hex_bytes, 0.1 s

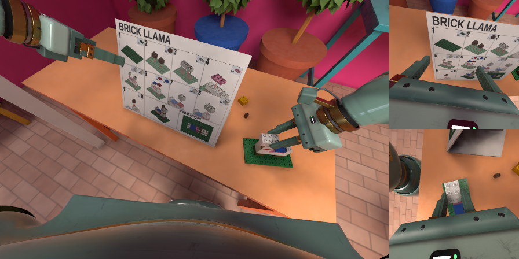R 229 341 152, -42 91 4, 11 0 99, 31. L -236 202 338, 41 71 57, 81 0 -58, 110. Base. Camera 453, 0 88 47, 100 0 0

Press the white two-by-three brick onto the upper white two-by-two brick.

7EC7FE82E800800800FFF800800800800800800000800800800
